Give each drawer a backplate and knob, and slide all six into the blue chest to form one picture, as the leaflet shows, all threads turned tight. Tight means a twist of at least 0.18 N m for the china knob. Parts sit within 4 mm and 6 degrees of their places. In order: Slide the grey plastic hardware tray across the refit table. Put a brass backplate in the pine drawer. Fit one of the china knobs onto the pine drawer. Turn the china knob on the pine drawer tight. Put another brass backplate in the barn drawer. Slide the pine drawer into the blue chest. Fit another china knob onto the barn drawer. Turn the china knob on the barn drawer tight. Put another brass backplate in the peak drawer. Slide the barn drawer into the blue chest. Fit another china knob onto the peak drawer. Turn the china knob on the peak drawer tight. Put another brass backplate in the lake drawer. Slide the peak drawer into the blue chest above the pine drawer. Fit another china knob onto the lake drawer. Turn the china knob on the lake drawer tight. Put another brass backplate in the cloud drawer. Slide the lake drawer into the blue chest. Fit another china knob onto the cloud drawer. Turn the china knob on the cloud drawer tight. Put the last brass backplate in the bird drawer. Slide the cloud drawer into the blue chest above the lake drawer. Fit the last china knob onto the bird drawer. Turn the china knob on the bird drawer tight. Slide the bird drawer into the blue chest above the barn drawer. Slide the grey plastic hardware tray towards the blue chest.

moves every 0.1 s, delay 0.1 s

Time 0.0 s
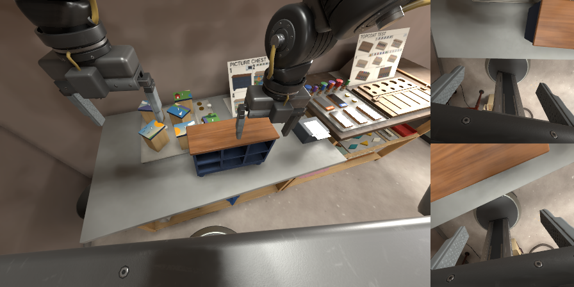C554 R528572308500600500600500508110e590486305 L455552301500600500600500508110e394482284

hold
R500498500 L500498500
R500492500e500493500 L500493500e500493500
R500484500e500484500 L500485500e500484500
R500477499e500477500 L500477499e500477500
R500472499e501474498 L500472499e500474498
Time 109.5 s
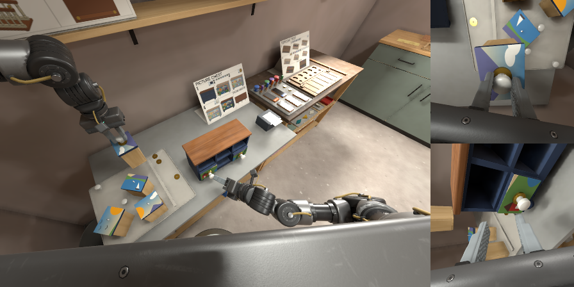C554 R501654313431548555564576513040e614621270 L410609334500600500412500452026e368521291

R504480500521466465500 L556479515500437500500e543479525
R504479500522464466500 L558480515500436499500e545483525
R505480500521462469500 L559482514500436499500e549482522
R506480500520460469500 L561484513500436500500e551487522
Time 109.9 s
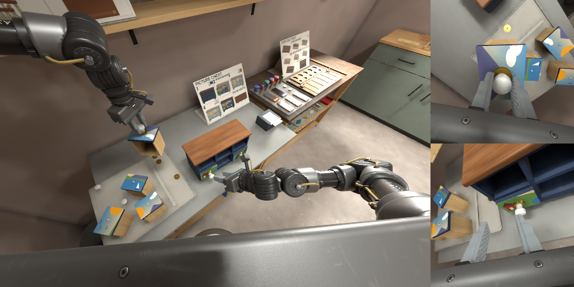C554 R503646312436565541571531563040e615604293 L432601340500600500478500402026e385513301

R508482500520459470500 L564485512500436500500e556487520
R509481501519458470500 L568487512501437500500e558491518
R510481500518456472500 L570490511501439500500e561496516
R511480500516455473500 L571494510500444499500e564498513
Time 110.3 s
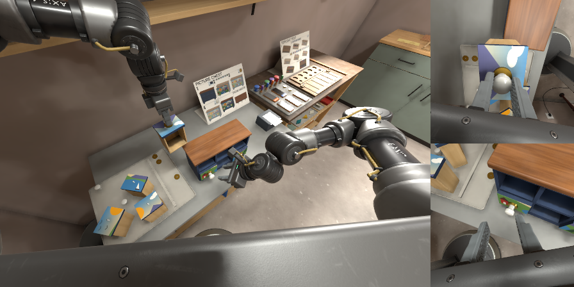C554 R506638312445579528529487595040e604576318 L457596345499600500559500419026e407508309

R512480499515453474500 L568501509500449499500e562506512
R513480499514452475500 L564508508500456500500e559515511
R514480499513451477500 L548516506501467500500e545521510
R514480499511450478500 L530519504501478500500e527519507
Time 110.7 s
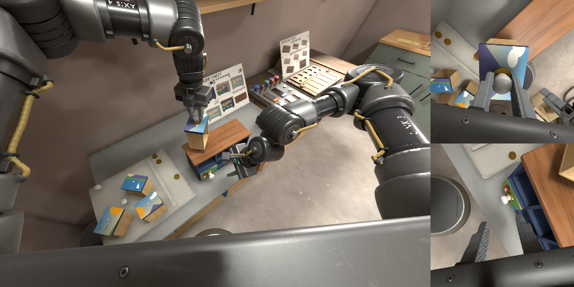C554 R511630313460590516461467586040e592552328 L483597348500600500596500471026e431510315

R517479499509449479500 L513518502501487499500e512515505
R519479499507448480500 L504513500500492499500
R524480498505448482500 L499510500
R529482498504448483500 L500508500
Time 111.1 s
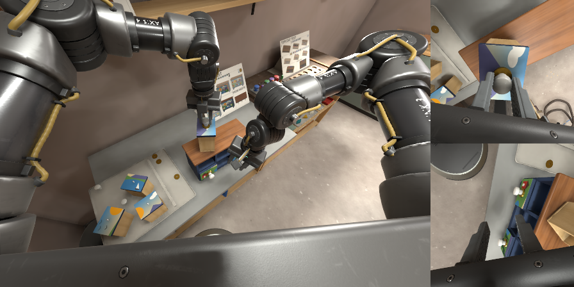C554 R518622312479598506409478535040e587537329 L489604349500600500599500489026e439516317

R532490497502450485500e496468495 L501506499500507500500
R533500497501454486500e494473496 L501503499500517500500
R524509498500466490500 L501503499500534500500
R512515499499479494500 L499503499500548500500
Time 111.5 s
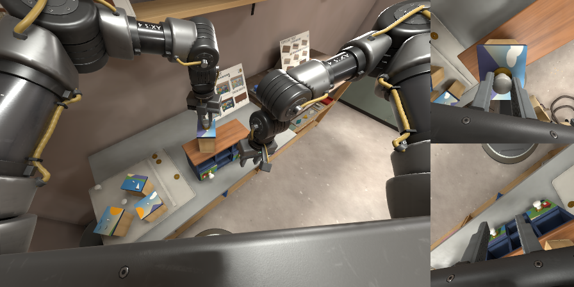C554 R530619312496600501404497471040e585525328 L489605350500600500597500475026e439517317

R503513501499490497500 L500503499500559501500
L500503499500562501500
L499503499500563501500
R500500500 L499503499500563501500
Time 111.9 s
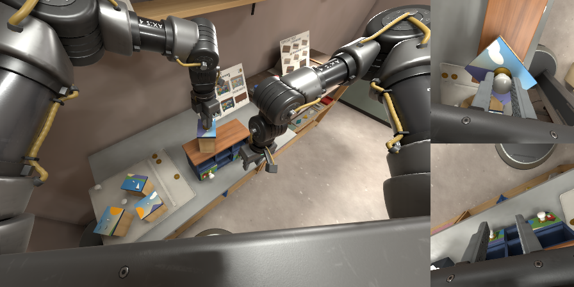C554 R532623312500600500409500459040e584528328 L490605349500600500552500415026e441514316

L499503499500563501500e508487494
L499503499501563500500
L498503498501563500500
L498503499500563500500
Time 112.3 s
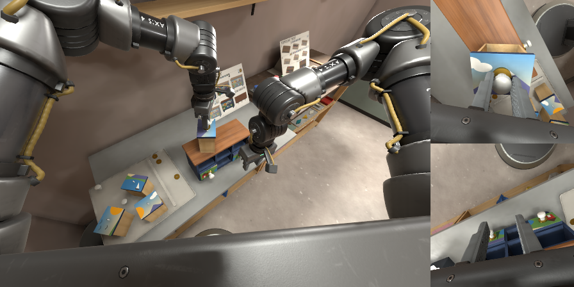C554 R532623312500600500409500459040e584528329 L490606349501600500472500404026e443509314

L498503499500563501500e502499499
L498503499500564501500
L498503499500563500500e498501501
L497503499500562500500e497502501
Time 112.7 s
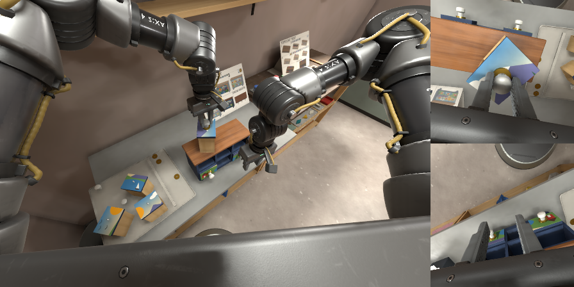C554 R532623312500600500409500459040e584528329 L489605349500600500410500457026e445507313

L498503499500563500500e496504502
L498503500500563500500e499502501
L498503500500563500500e500501501
L498502500500563500500e499502501
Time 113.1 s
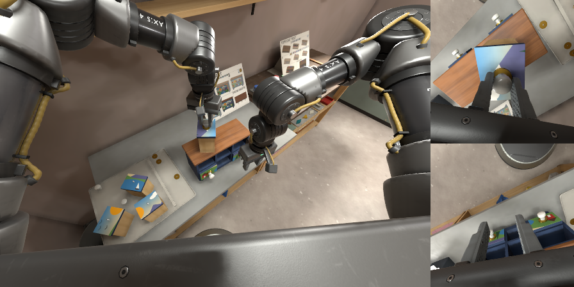C554 R532623312500600500409500459040e584528328 L489605349500600500407500538026e444507313

L498503500500563500500
L498503500500562501500e501500500
L498502500500563501500e500502501
L498503501500563501500e498505503
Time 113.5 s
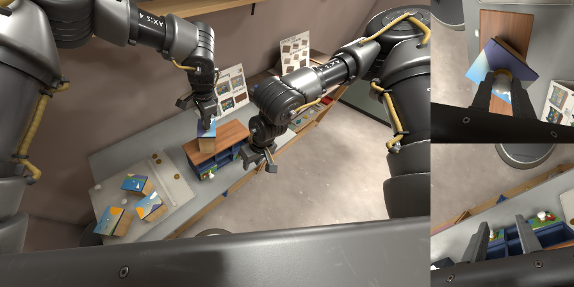C554 R532623312500600500409500459040e584528328 L489605349500600500466500594026e444506312

L498503501500563500500e499504502
L499503501500563500500e501500500
L499503501500562500500e501501500
L499503501501562500500
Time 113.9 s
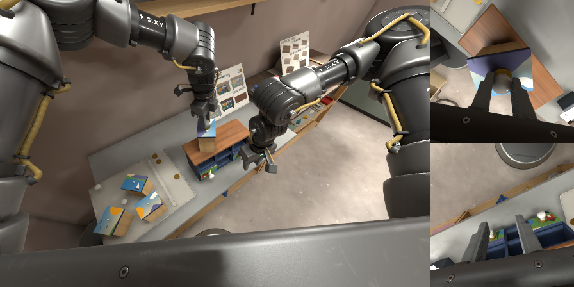C554 R532623312500600500409500459040e584528329 L489606349500600500547500588026e444507313

L499503500501553500500
L499503500500541500500
L499503500500525500500
hold
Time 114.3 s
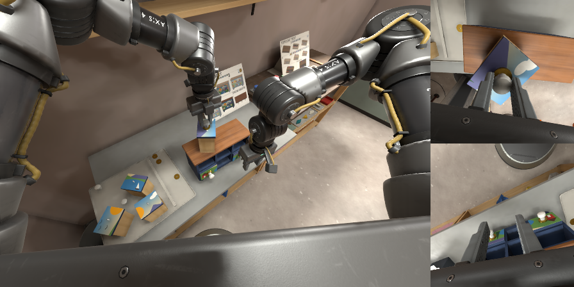C554 R532623312500600500409500459040e584528329 L489605350500600500591500542026e446505311

hold
hold
L499501500500501500517
L499500500
hold
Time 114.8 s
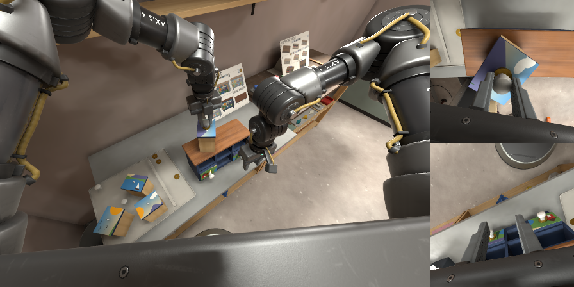C554 R532623312500600500409500459040e584528328 L489605349500600500593499537026e446504311

L499498500
L500491500500499500500
R500499499 L499484500500498500500
R499493500500499500500 L492477500500496500500
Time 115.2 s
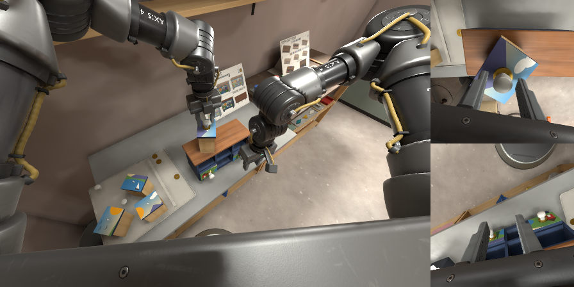C554 R532623312500600500409500459040e584528328 L489604349500600500593500537043e446503310

R498485501500497500500 L481475501500494500500
R491472506500493500500 L463487503500491500500
R484462512500489500500 L448505503500489500500
R474456521500484500500 L440524504500486500500
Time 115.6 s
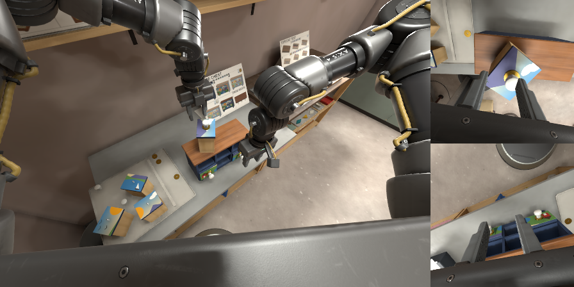C554 R530615313500600500412500453040e583523327 L479597350500600501589500546043e439498308

R467455528500480500500e479463491 L440536505500484500500
R462458533500476500500e469458488 L444544506500482500500e452535514
R459463536500474500500e462463489 L448548505500481500500e451546514
R457470538500474500500 L452551504500480500500e455549511
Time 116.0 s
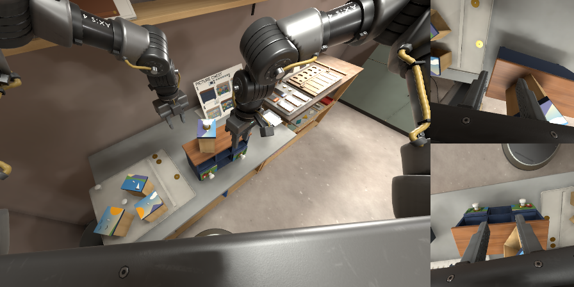C554 R518599324500600500428500430040e577509324 L457611352500600500577499564043e422505312

R454475539500474500500 L454553504500480500500e460551508
R453484541501475500500 L457556503500479500500e464552505
R453493541501477500500 L459558503500479500500e471551503
R460509535501482500500 L462559503500479500500
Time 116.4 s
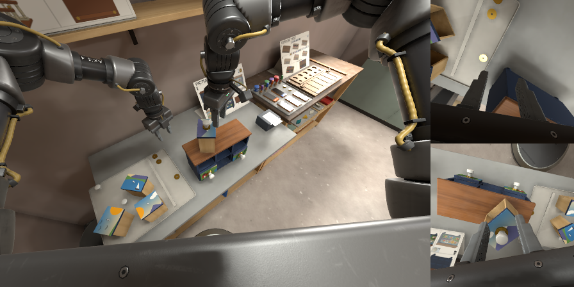C554 R499590340500600500456500410040e559502321 L439633353501600500556500583043e405526315

R470520526501487500500 L465560504500480500500e481552499
R484524515501492501500 L467561503500481501500e484557497
R495520507500496501500 L469562503501482501500e489555496
R501512501e501512506 L470563502501483501500
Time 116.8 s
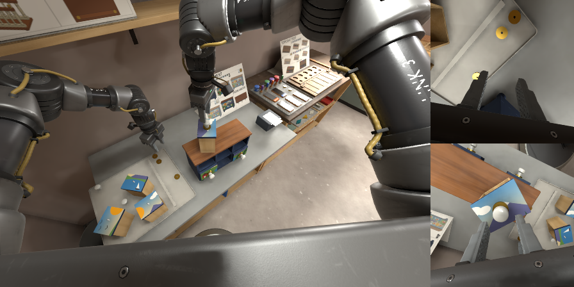C554 R489596349500600500471500404040e543506321 L426656355500600499532500595043e398546315

L473563502501485500500
L477561502501487500500
L483555502501490500500
R500500500 L490542501500494500500
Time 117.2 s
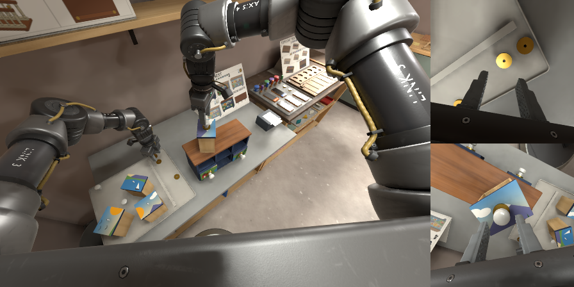C554 R489598349500600500472500404040e543510323 L415681355500600500512500599043e398566313

L496528501500497500500
L501513501501499500500
hold
hold
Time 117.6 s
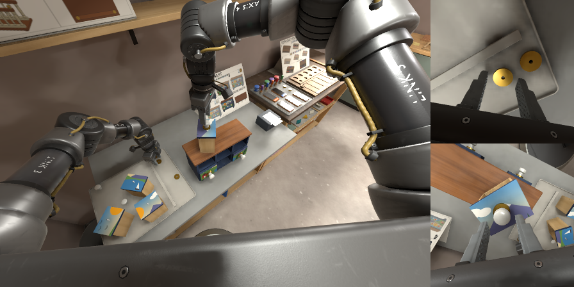C554 R489598349500600500471500404040e543510322 L413691355500600500507500600043e402577312

hold
hold
R501509499 L500505501
R501517499 L500510502
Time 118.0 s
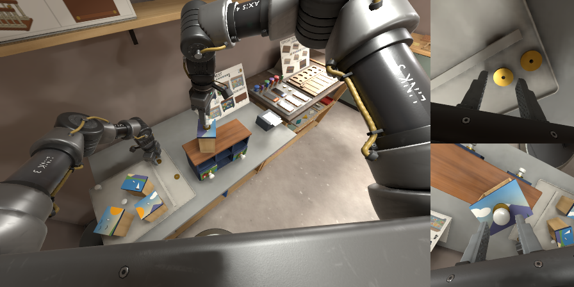C554 R489598349500600500471500404040e543510323 L413691356500600500508500600043e402577312

R501520499 L501511501
R501516500 L500507501500500500460
R501511500 L499504500500500500460
R500506500501500500460 L500501500500500500460
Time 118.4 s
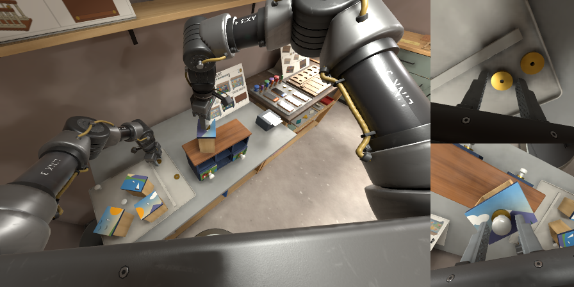C554 R489606348500600500471500404040e543514324 L413694356500600500508500600043e405581311

L500500500500500500462
hold
hold
R500500499500501500500
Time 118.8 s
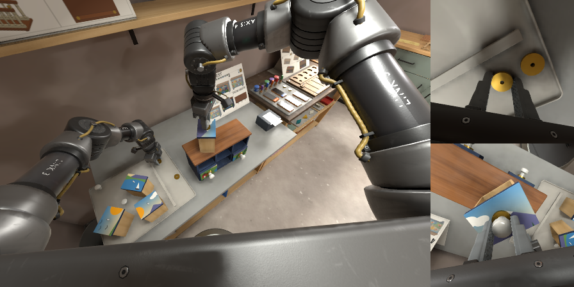C554 R489606349500600501471501404026e543515325 L413695356500600500508500600031e405581311

R500501499500510500500
R500503499500522500500 L500499500
R500503500500539500500 L500493500500498500500
R500503500500553500500 L500485499500495500500
